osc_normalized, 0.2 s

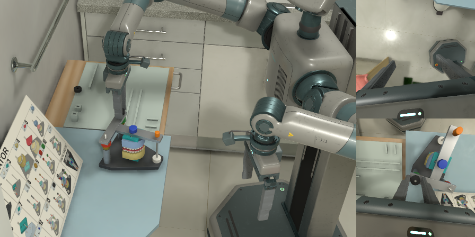R 638 -29 140, -1 0 -100, 36 93 -1, 36. L 355 487 254, 0 0 -100, 0 -100 0, 128. Base. Camera 757 1380 1319, -16 -74 -65, -98 19 3

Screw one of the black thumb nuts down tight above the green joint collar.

[-0.002, -0.003, 0.002, 0.004, -0.004, 0.627, 0.44, 0.000, 0.000, 0.000, 0.000, 0.000, 0.000, -1.00, 0.000, 0.000, 0.000]
